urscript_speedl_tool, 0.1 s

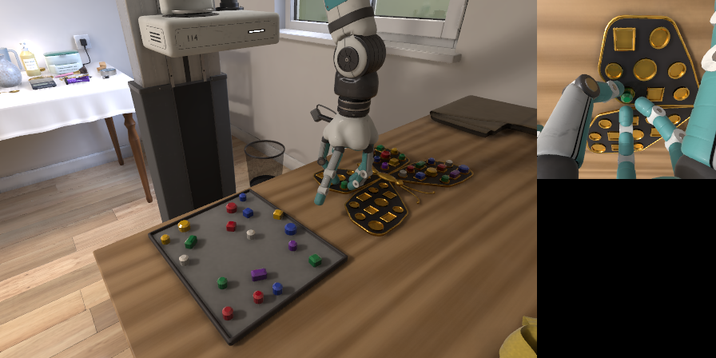R 157 358 587, 0 100 0, 95 0 -31, 22, tips 0 -19 146, 110 -36 131, 11 15 146, -11 15 147, -112 -36 130. Camera 385, -1 52 86, 100 2 0

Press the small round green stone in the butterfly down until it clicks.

speedl(in_tool([0.004, -0.002, -0.034, 0.00, 0.00, 0.00]), a=5)
rq_move(231)
set_thumb([0.000, 0.031, -0.002])
set_index([0.000, 0.000, 0.000])
set_middle([-0.020, -0.019, 0.000])
set_ring([0.010, -0.030, -0.001])
set_little([0.000, 0.000, 0.000])
